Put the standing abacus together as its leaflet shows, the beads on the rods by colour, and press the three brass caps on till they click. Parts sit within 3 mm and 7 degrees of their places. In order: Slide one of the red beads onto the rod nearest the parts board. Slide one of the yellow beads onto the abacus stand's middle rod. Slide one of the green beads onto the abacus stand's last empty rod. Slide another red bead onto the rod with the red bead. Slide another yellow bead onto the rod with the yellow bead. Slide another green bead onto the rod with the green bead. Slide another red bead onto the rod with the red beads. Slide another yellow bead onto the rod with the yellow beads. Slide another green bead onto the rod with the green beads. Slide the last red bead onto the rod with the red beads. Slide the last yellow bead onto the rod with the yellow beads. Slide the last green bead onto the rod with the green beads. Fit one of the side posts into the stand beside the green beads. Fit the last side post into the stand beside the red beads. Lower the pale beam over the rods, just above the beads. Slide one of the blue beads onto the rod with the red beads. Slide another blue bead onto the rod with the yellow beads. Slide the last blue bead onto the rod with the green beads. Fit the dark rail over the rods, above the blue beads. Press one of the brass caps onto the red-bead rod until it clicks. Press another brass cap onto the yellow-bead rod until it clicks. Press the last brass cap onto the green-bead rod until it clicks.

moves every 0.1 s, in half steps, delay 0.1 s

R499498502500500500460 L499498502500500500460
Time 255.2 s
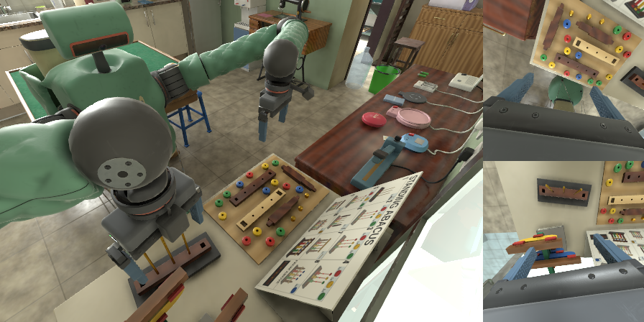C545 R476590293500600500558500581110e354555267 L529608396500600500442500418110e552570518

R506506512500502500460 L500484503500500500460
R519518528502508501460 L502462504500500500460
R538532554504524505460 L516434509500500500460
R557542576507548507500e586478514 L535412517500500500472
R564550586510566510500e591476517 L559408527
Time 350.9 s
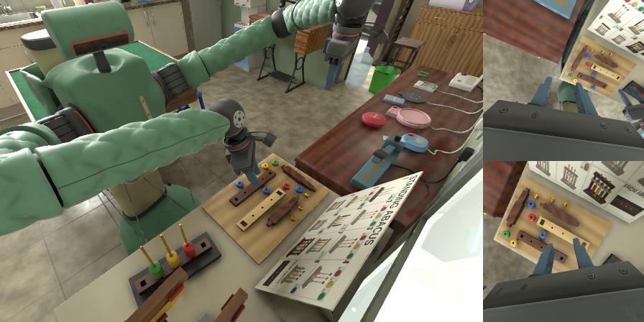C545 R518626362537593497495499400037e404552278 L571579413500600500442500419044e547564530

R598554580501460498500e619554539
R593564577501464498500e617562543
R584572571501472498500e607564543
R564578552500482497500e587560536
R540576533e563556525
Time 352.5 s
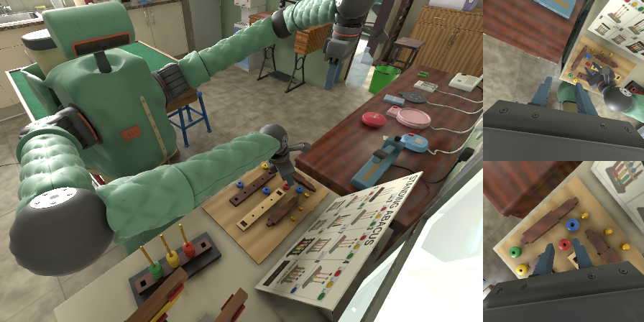C545 R546654385536593510527500404037e441571292 L571579413500600500442500419044e547564530

hold
hold
R496512502500500500504
R496526502
R496532502
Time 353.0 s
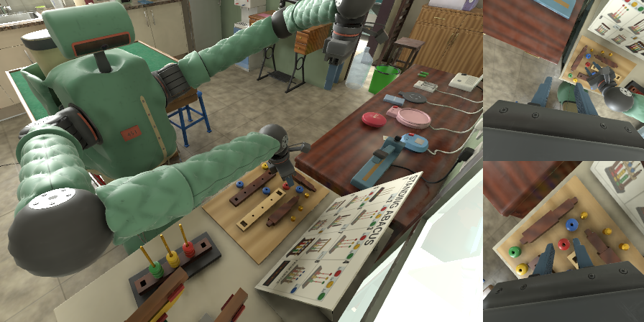C545 R546655384536593510527500404037e440572292 L571579413500600500442500419044e547564530

R497528500
R496524499
R496522499
R497512500
hold
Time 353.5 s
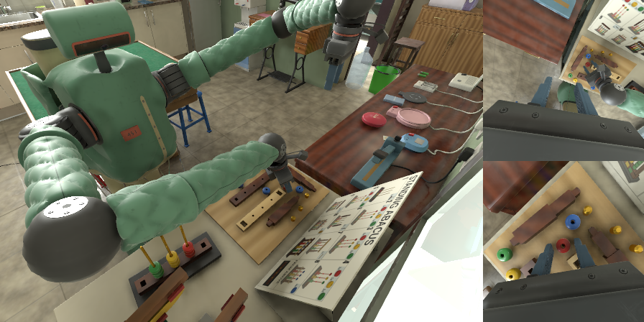C545 R546663385536593510527500404041e442576291 L571579413500600500442500419044e547564530

hold
hold
R497496500501500498460
hold
R497498500
R497496500
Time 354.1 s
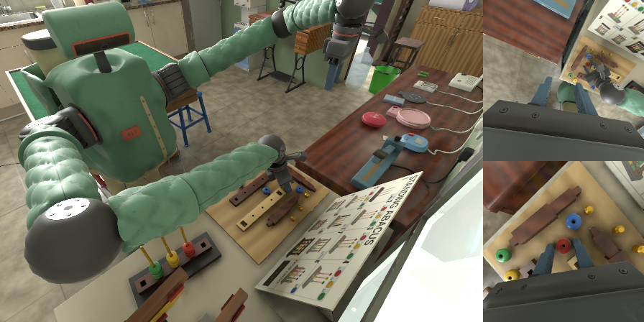C545 R546663385536593510527500404027e442577291 L571579413500600500442500419044e547564530

R497492500
R498482499
R497460500e501486506
R493436500500502500500e494472505
R479408488500510500500e477456498
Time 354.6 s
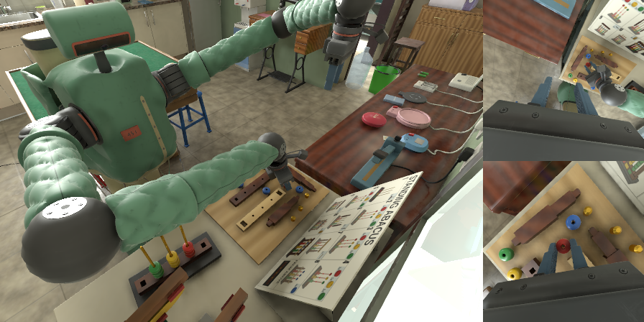C545 R546660385536593510527500404026e441575291 L571579413500600500442500419044e547564530

R462394474500518500500e458450487
R443392455500528500500e439438482
R428402442499536502500
R419418434499542502500
R414426428500548500500
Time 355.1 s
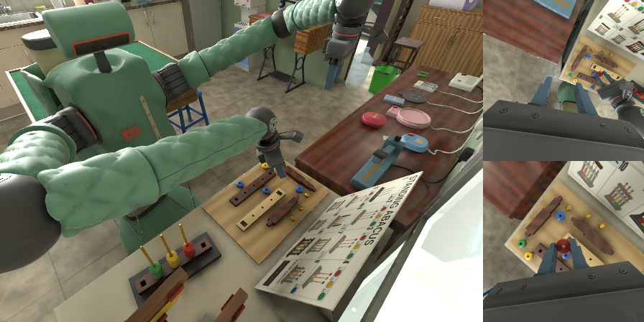C545 R535636377538593503509500400026e427558288 L571579413500600500442500419044e547564530

R410434423500552500500e411456474
R407440420499554502500e408456477
R405448419499554502500e409464480
R402454417499556502500e408474477
R400460416499554502500e406480478
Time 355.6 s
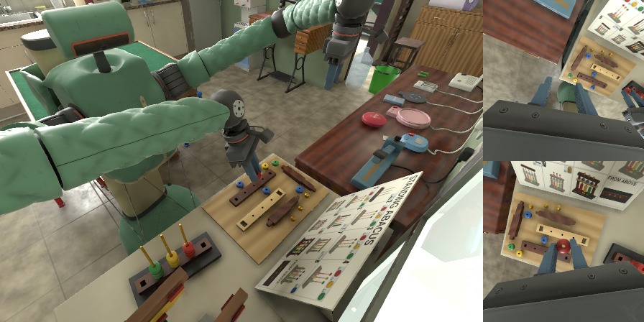C545 R513620357536592487464500407026e401546281 L571579413500600500442500419044e547564530

R398464416500552503500e403486478
R396468415502548501500e398498478
R397474413500544500500e398510475
R395482412499538502500e395520473
R398490416499530502500e396530474
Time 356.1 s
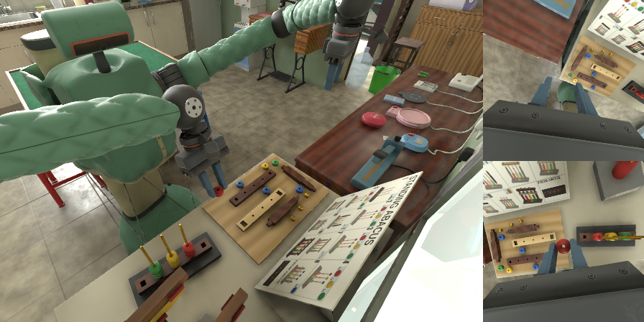C545 R485611334526593472426501433026e367544273 L571579413500600500442500419044e547564530

R413504429499518502500e410540476
R433514446499508502500e430542478
R461522468e465534483
R485522487e494518491
R498514499
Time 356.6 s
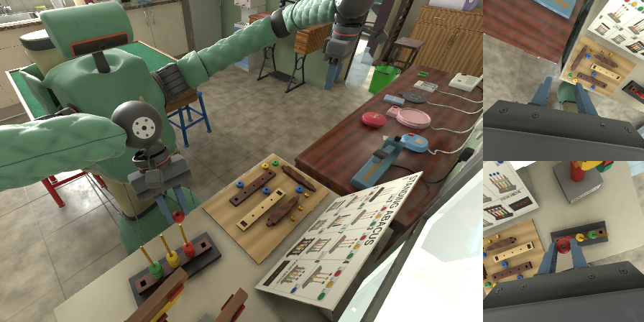C545 R468613320522593470419500442026e351552269 L571579413500600500442500419044e547565530

R499504502
hold
hold
R498510499
R500524500
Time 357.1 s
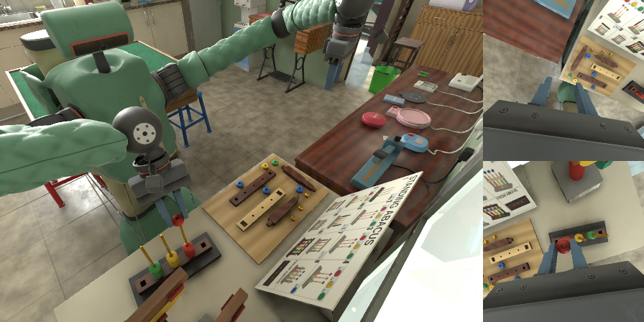C545 R468615320522593469419500442026e350552269 L571579413500600500442500419044e547565530

R500532500
R499534502
R497552500e520520489
R497574500e524524487
R497586500e528532485
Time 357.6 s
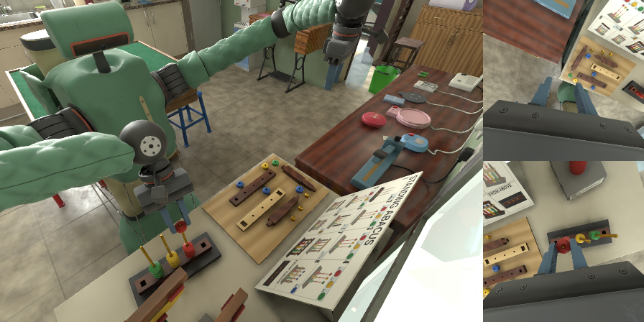C545 R469624320522593469419500442026e353555267 L571579413500600500442500419044e547565530

R497588500e531538483
R497572500e528532485
R499548502e521520490
R497524500
hold
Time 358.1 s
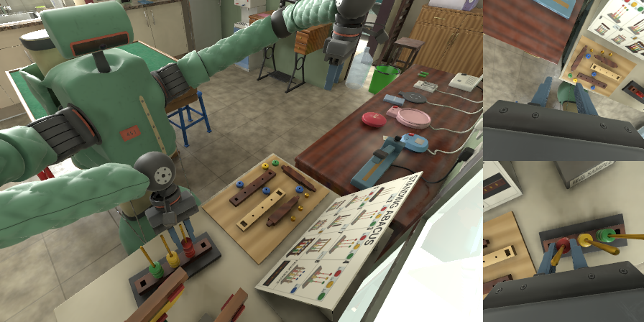C545 R469643320522593469419500442026e358562264 L571579413500600500442500419044e547564530

hold
hold
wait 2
R499498502
hold
hold
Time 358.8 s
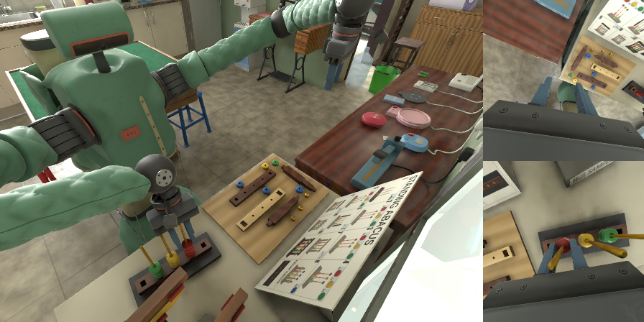C545 R469644320522593469419500442026e358562264 L571579413500600500442500419044e547565530

hold
R499498502500500500511
hold
hold
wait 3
R497484500
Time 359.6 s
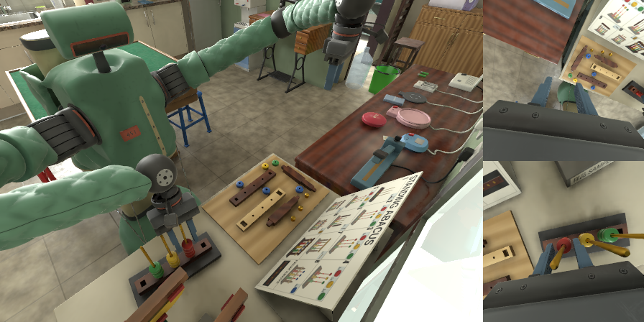C545 R469644320522593469419500442037e359562264 L571579413500600500442500419044e547565530

R497460500
R497424500
R497392500e480464515
R499384502e482458519
R501392506e487458518
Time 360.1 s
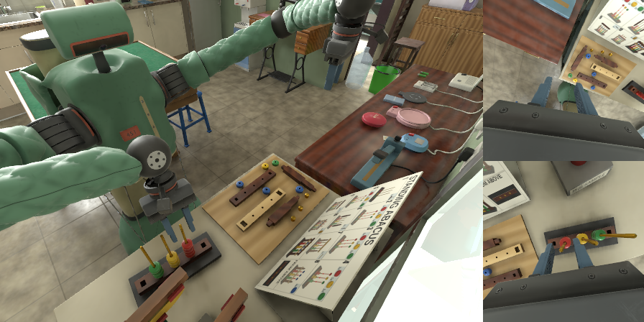C545 R469628320522593469419500442037e355558266 L571579413500600500442500419044e547565530

R514422525
R535454554500498500500
R556480583500492500500e603452528
R568494601500488500500e623452537
R572504614500486500500e634458542
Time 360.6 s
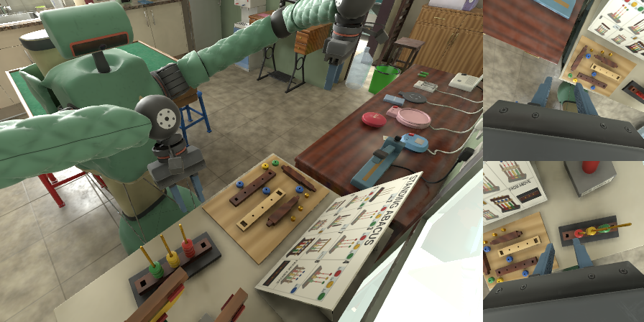C545 R477614332523593470421500439037e363546272 L571579413500600500442500419044e547564530

R574512618501484498500e639468546
R573516612501482498500e635478548
R571520611501482498500e633488551
R571526608501480498500e632498556
R573532612501480498500e632504558
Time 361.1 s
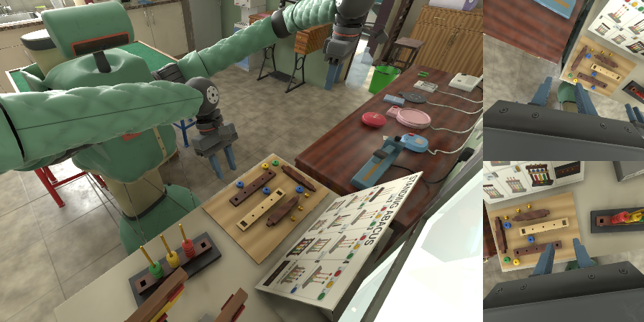C545 R496618362527593473430499428037e395536285 L571579413500600500442500419044e547564530

R572536609501480498500e630512562
R569540607501480498500e625520563
R569544607501480498500e623526569
R569550604501482498500
R563560598501486498500
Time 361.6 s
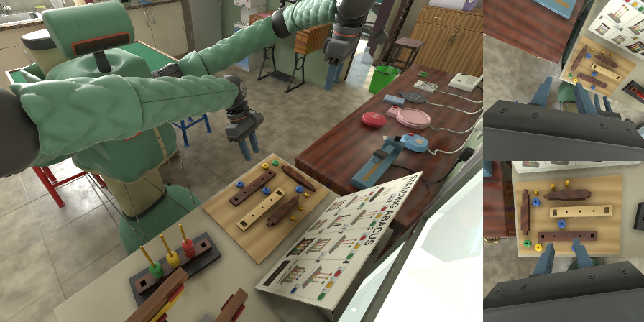C545 R515629390531593479444499417037e427537302 L571579413500600500442500419044e547564530

R560572593501488498500
R548578575501490498500e594550561
R534582553
R518568527
R506552509
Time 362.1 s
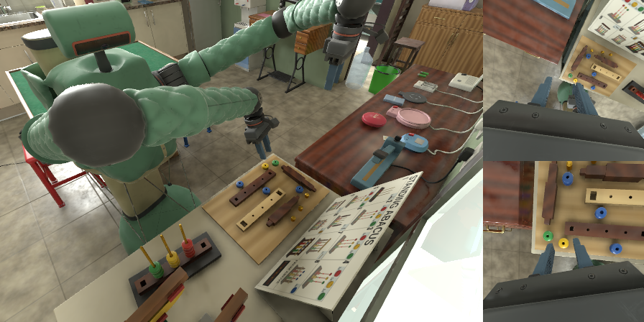C545 R528648409532593481451500413037e451546318 L571579413500600500442500419044e547564530

R500526500
R497510498
hold
hold
hold
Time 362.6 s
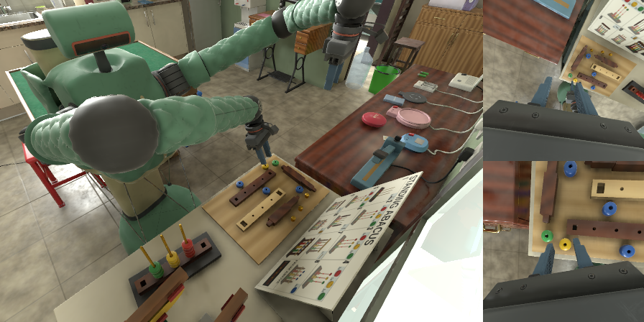C545 R529654410533593482451500413037e455551319 L571579413500600500442500419044e547564530

R497512500500500500504
R497526500
R497532500
R497528500
R496526499e515520506
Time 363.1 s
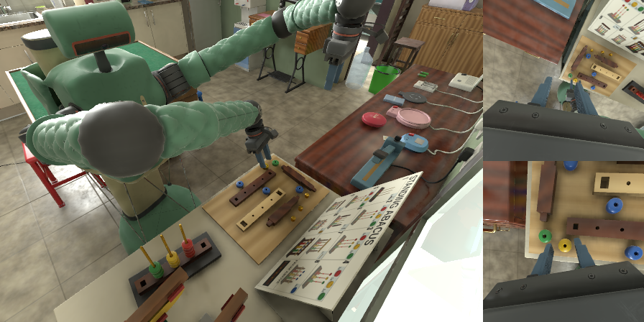C545 R529660410533593482451500413041e457554320 L571579413500600500442500419044e547564530

R496522499
R497510500
R497502500
hold
hold
R498496499500500500460
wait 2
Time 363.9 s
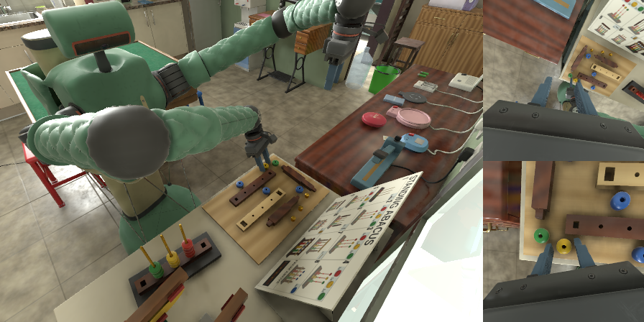C545 R528663410533593482451500413041e458555320 L571579413500600500442500419044e547564530

hold
hold
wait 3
R497494500
R497488500
R496468499
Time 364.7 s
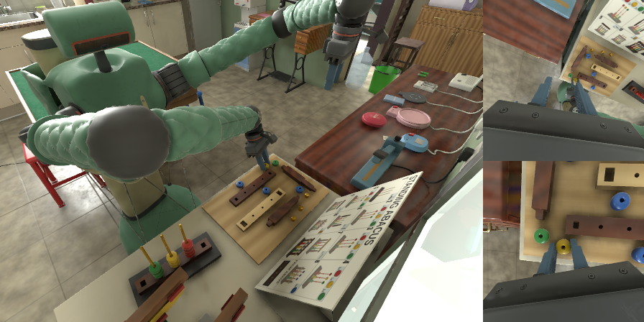C545 R529663410532593482451500413027e458555320 L571579413500600500442500419044e547564530

R497444498
R489418485
R472400466500504500500e447454471
R457392443500508500500e426448456
R444404427500510500500e415456443
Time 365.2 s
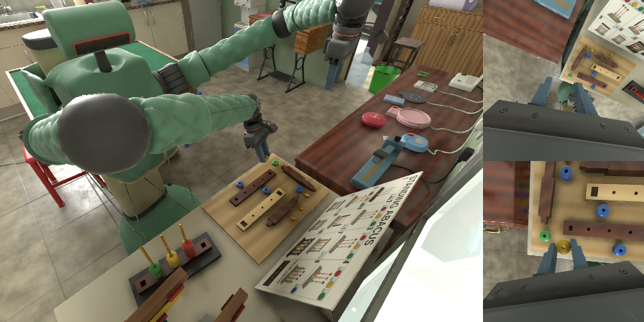C545 R525645406533593481449500414027e446544314 L571579413500600500442500419044e547564530

R435416411500512500500
R431426403500516500500
R428436401499518502500
R428444401499518502500e397486438
R425448398499516502500e391490439
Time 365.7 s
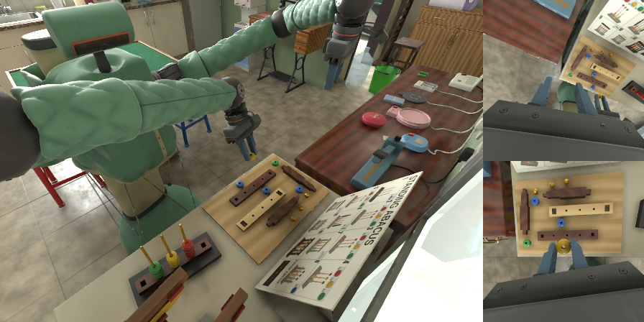C545 R511628385531593478441501420027e424537300 L571579413500600500442500419044e547564530

R423454397499516502500e389498439
R424458393499518502500e387508438
R422462392500520500500e385516441
R420466391500518500500e380522445
R420470391499516502500e379528450
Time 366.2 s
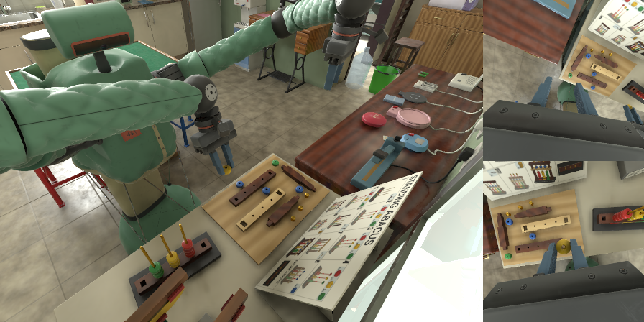C545 R492616359527593474429500429027e393536284 L571579413500600500442500419044e547564530

R420476391499516502500e381538454
R420478391499516502500e378546454
R420484391499512502500e381552461
R420488388499510502500e377562463
R426498400500508500500e391564470
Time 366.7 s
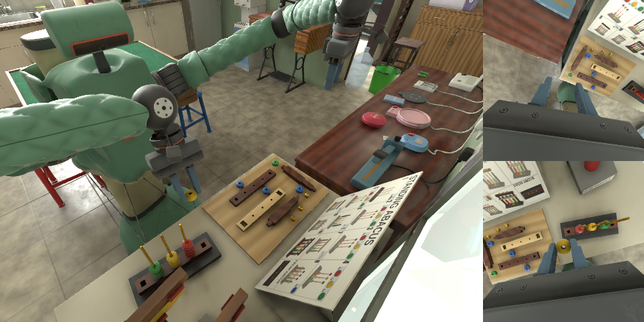C545 R472610331523593470421500439027e359545272 L571579413500600500442500419044e547565530

R440510419e413560478
R458520441
R480524473
R493518493
R499508502
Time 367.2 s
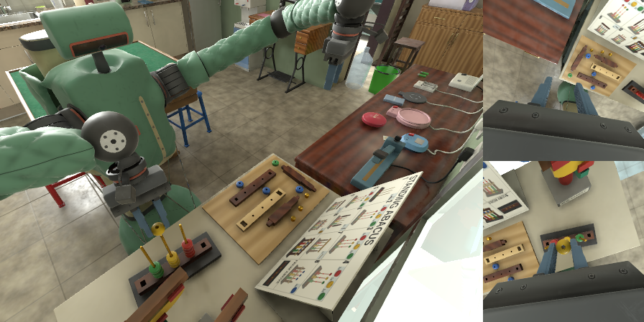C545 R459613313522593470419501442027e338558267 L571579413500600500442500419044e547565530

hold
hold
hold
R499510502
R500522503
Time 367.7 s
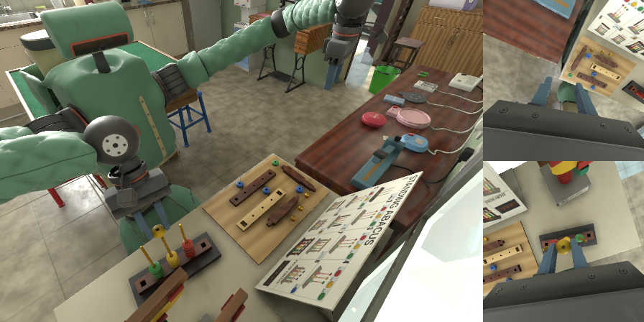C545 R459615313522593470419500442027e338559267 L571579413500600500442500419044e547565530

R500530503
R499532502
R499552502e516514491
R499572502e521522488
R499588502e529530486
